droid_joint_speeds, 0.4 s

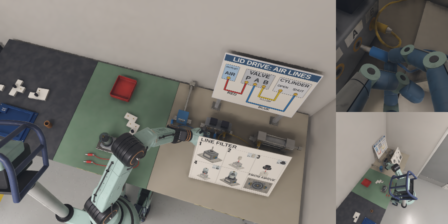R joints 27 25 110 69 -39 77, 455 -424 54, 27 -85 -46, -94 -13 -32, 15, tips 0 29 101, 8 -1 140, -10 3 143. Torso joints 154. Base. Camera 1 -309 1408, 37 11 -92, 28 -96 0

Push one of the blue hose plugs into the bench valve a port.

[0.01, 0.04, -0.04, -0.02, 0.01, 0.01, 0.90, 0.000, 0.000, 0.000, 0.000, 0.000, 0.000, 0.000, 0.000, 0.000, 0.000, 0.000, 0.000, 0.000]
